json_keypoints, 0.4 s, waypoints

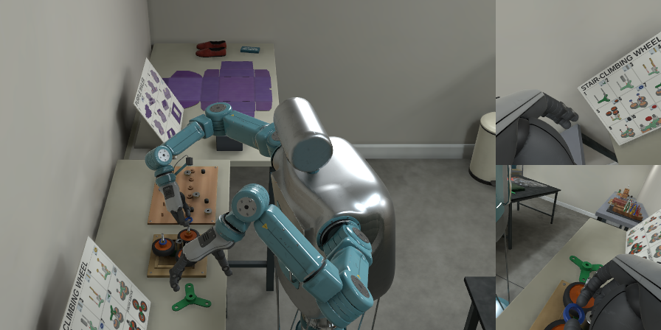R 383 -238 104, -40 12 -91, 30 95 0, 10, tips 18 28 107, 18 63 108, 7 44 65. L 464 327 422, 0 0 -100, -100 0 0, 96, tips 15 12 123, 21 -106 124, 4 -106 125. Base. Camera 668 1327 1437, -24 -78 -58, -96 29 0
{"right": {"points": [431.3, -253.0, 213.0, 378.8, -252.4, 104.0, 387.7, -223.7, 104.0], "thumb": [17.7, 28.4, 106.6], "index": [17.9, 63.1, 108.1], "middle": [6.6, 43.9, 65.5]}, "left": {"points": [464.1, 327.5, 542.5, 406.1, 327.4, 422.5, 522.1, 327.4, 422.5], "thumb": [15.2, 12.0, 123.1], "index": [21.2, -105.7, 124.2], "middle": [4.1, -106.2, 125.3]}, "base": [0.0, 0.0, 0.000]}

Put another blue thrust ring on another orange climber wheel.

{"right": {"points": [417.8, -251.6, 210.4, 383.1, -253.1, 94.8, 391.0, -227.5, 95.1], "thumb": [17.7, 30.2, 105.0], "index": [18.6, 59.1, 106.3], "middle": [6.6, 43.9, 66.3]}, "left": {"points": [463.8, 327.6, 542.8, 405.7, 327.5, 422.8, 521.7, 327.6, 422.8]}, "base": [0.0, -0.1, 0.000]}
